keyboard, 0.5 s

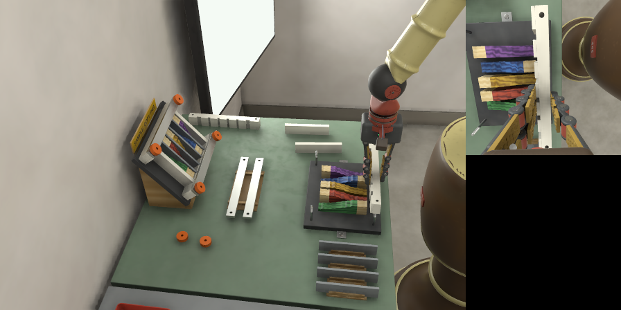R 290 912 953, 0 100 0, 98 0 -17, 22. Base. Camera 1022, -6 65 76, 100 8 0

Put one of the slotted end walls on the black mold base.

> d1 f8 x10
